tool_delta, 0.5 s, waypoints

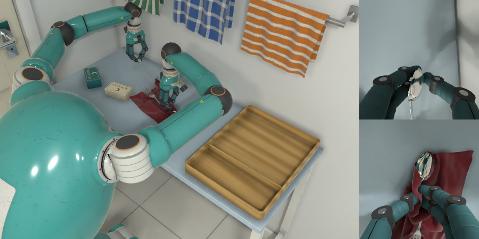R -33 938 1098, -4 100 -4, -66 -6 -75, 0, tips 0 -6 147, 12 6 147, -12 5 148. L -183 920 1393, 1 100 0, 82 0 57, 0, tips 0 13 145, 12 -4 146, -12 0 145. Base. Camera 966, 1 68 73, 100 -1 0

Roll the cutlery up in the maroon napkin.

R500498502501500500500t500512495i500494497m500490496 L500500500500500500500t500484492i500510495m500512493 B500500500
